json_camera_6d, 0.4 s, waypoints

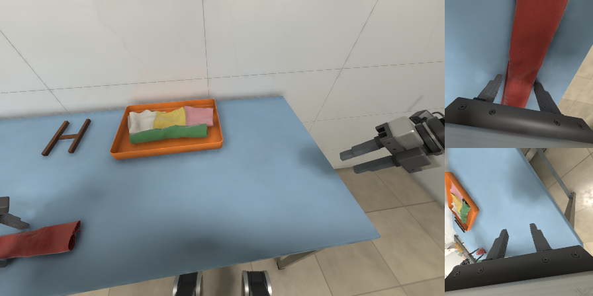R 314 34 410, -54 40 75, 77 58 24, 46. L -475 214 382, 0 66 75, 15 74 -66, 67. Base. Head 0 49. Camera 444, 0 -66 -75
{"right": {"position": [0.314, 0.034, 0.410], "rotation": [0.339, -0.707, 0.620, 0.774, 0.585, 0.244], "gripper": 0.046}, "left": {"position": [-0.475, 0.214, 0.382], "rotation": [0.988, -0.113, 0.101, 0.152, 0.739, -0.657], "gripper": 0.067}, "base": [0.000, 0.000, 0.000], "head": [0.000, 0.849]}

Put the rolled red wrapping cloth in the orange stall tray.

{"right": {"position": [0.314, 0.034, 0.409], "rotation": [0.339, -0.707, 0.621, 0.774, 0.585, 0.244], "gripper": 0.046}, "left": {"position": [-0.476, 0.212, 0.384], "rotation": [0.989, -0.114, 0.100, 0.151, 0.742, -0.653], "gripper": 0.061}, "base": [0.000, 0.000, 0.000], "head": [-0.001, 0.850]}
